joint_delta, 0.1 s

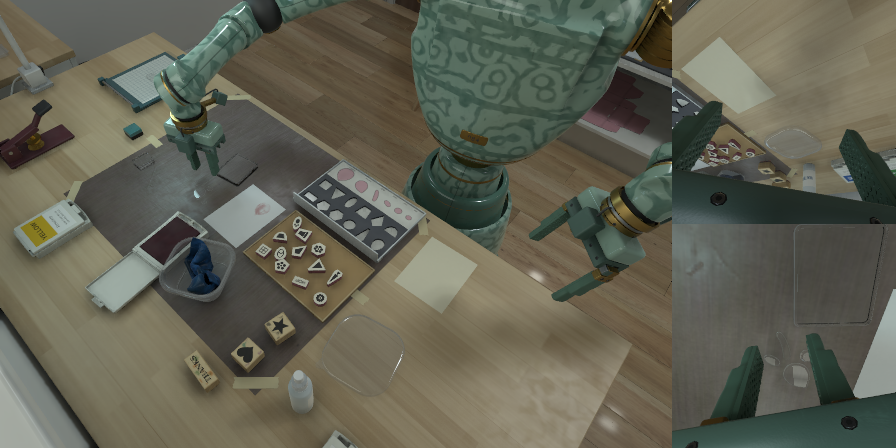R joints 34 63 -24 85 101 -109 34, 460 -508 39, 1 1 -100, -12 99 1, 38. L joints 81 61 -71 122 108 -85 24, 467 196 177, 21 -36 -91, 86 50 0, 100. Torso joints 271. Base. Camera 951 60 753, -54 -26 -80, -46 89 2

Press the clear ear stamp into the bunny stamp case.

R497493499494483510493500 B500500500
